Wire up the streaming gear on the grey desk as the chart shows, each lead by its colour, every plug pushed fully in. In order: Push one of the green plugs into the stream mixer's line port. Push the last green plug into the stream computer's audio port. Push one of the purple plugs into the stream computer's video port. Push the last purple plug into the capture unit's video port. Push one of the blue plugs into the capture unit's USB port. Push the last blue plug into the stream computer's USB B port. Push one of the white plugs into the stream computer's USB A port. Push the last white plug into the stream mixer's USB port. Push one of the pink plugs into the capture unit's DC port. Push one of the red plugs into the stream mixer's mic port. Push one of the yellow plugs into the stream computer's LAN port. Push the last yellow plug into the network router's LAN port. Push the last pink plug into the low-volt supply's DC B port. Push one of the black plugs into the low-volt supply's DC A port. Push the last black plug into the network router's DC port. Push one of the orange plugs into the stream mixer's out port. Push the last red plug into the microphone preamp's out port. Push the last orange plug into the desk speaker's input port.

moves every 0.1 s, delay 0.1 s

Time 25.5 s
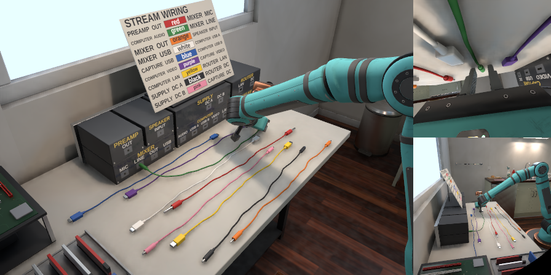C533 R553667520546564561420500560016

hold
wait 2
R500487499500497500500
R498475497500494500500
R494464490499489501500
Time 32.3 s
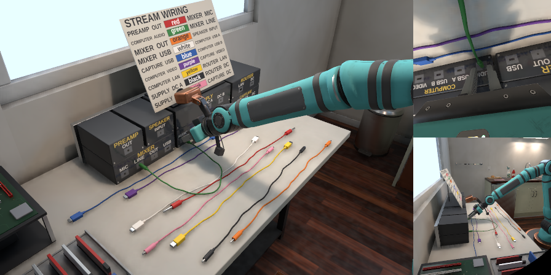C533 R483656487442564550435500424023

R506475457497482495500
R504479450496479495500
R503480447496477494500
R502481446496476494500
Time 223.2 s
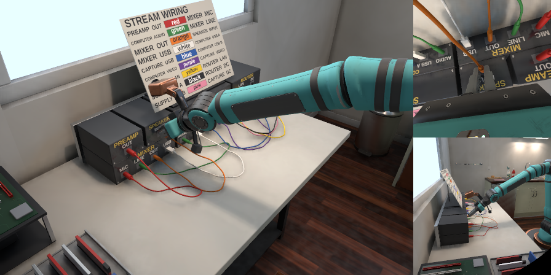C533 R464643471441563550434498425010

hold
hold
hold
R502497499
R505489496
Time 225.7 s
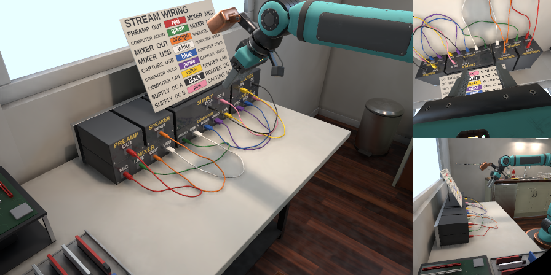C533 R517595464460585535434500425060

hold
hold
hold
hold
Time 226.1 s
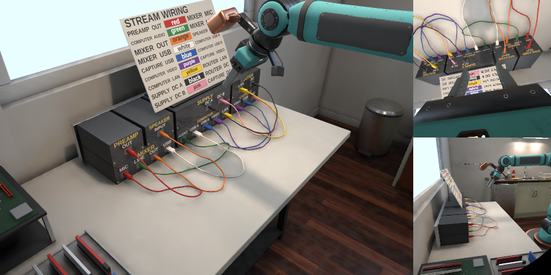C533 R517595464460585535434500425060

hold
hold
hold
hold
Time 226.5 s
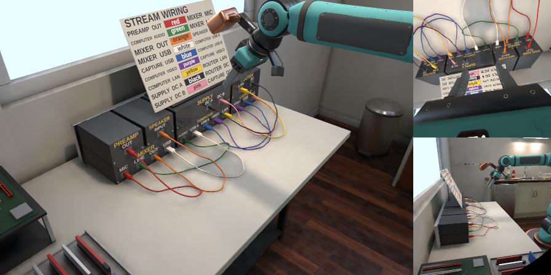C533 R517595464460585535434500425060

done
